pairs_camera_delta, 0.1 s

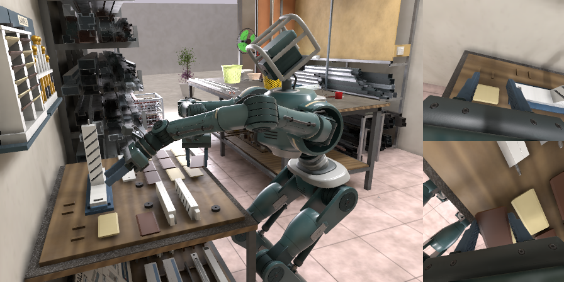R -57 89 1224, 1 95 31, -100 1 1, 57. L -300 107 909, -76 64 -9, -33 -27 90, 54. Base. Camera 532, -3 -95 -30

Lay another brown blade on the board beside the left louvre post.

R: position x=+8 y=+33 z=-61 rotation rx=-1.2 ry=-9.8 rz=-4.0 grip=-3 | L: position x=+0 y=+0 z=+0 rotation rx=+0.0 ry=+0.1 rz=+0.1 | base forward=+0 left=+0 turn_left=+0.0
